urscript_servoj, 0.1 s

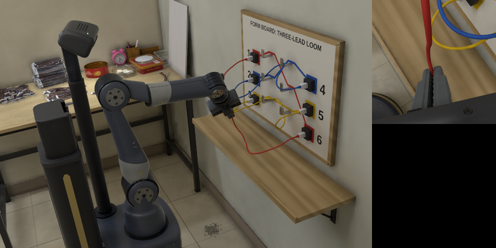R joints 3 -1 94 30 61 -88, 462 79 146, 46 42 -78, 88 -31 35, 4. Torso joints 193. Base. Camera -173 -1193 844, 30 84 -45, 92 -38 -9
servoj([0.0456, -0.0107, 1.6433, 0.5241, 1.0592, -1.5382])
rq_move(247)
set_torso([0.193])
set_base([0.000, 0.000, 0.0000])

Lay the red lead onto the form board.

servoj([0.0414, -0.0710, 1.5544, 0.4597, 1.1379, -1.4357])
rq_move(255)
set_base([0.000, 0.000, -0.0002])
